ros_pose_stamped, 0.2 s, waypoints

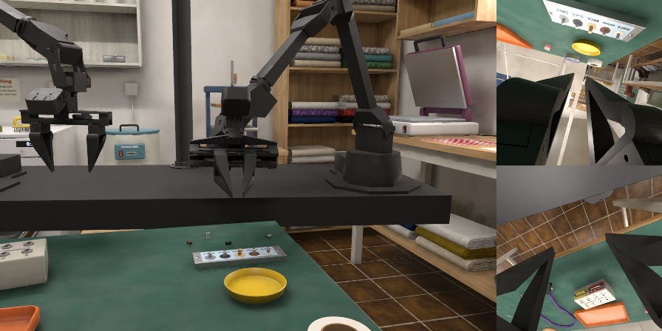R 226 -170 113, 0 -3 -100, 1 100 -3, 66. L 378 134 101, 90 3 -43, -5 100 -3, 15. Camera 975 112 240, -98 7 -17, 7 100 0
right_pose: {position: {x: 0.2262, y: -0.1705, z: 0.1133}, orientation: {x: -0.003, y: -1.000, z: 0.014, w: 0.001}}
right_gripper: {position: 0.0660}
left_pose: {position: {x: 0.3778, y: 0.1345, z: 0.1010}, orientation: {x: -0.027, y: 0.846, z: 0.001, w: 0.532}}
left_gripper: {position: 0.0155}

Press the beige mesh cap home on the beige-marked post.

finished: true
